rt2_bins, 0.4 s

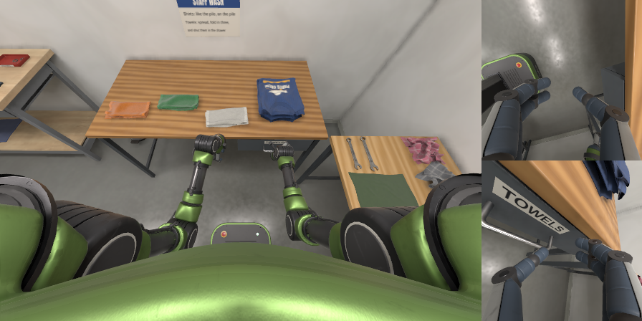R 628 -264 795, 70 -43 -57, 22 -63 74, 41, tips 0 -29 146, 12 29 147, -12 29 147. L 519 108 902, 5 0 -100, 92 -39 5, 34, tips 0 26 146, 12 -25 147, -12 -25 146. Base. Head 0 63. Camera 97 0 1663, 45 0 -89, 0 -100 0

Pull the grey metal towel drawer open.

0 130 134 112 103 136 177 168 128 127 128 128 129 128 128 129 128 128 128 128 128 128 128 187 128 128 128 128 128 128 128 128 128 128 128 128 128 128
